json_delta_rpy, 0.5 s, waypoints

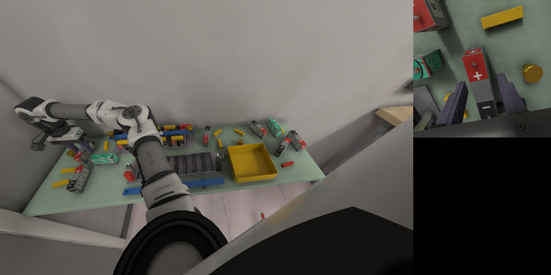R 821 280 44, -1 -2 -100, 41 91 -2, 44. Base. Head -28 48. Camera 239 -37 543, 59 -31 -75, -47 -88 0

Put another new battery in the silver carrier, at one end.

{"arm": {"position": {"x": 0.3, "y": -0.3, "z": -0.9}, "grip": 0.03}, "base": {"forward": -0.1, "left": 0.3, "turn_left": 0.0}}
